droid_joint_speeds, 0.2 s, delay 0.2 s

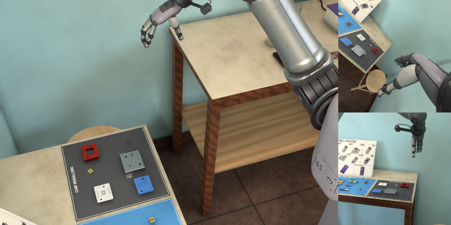R joints 151 15 -75 98 -111 67 74, 330 -521 312, 0 0 -100, 100 0 0, 81, tips 13 -10 103, 18 89 104, 3 90 105, -11 90 102. Torso joints 789. Base. Camera 589 443 1009, -19 -69 -70, -96 28 -1

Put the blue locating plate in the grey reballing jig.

[0.01, 0.00, -0.01, 0.01, 0.00, 0.01, -0.01, 0.00, 0.000, 0.000, 0.000, 0.000, 0.000, 0.000, 0.000, 0.000, 0.000, 0.000, 0.000, 0.000, 0.000, 0.041, -0.030, 0.06]
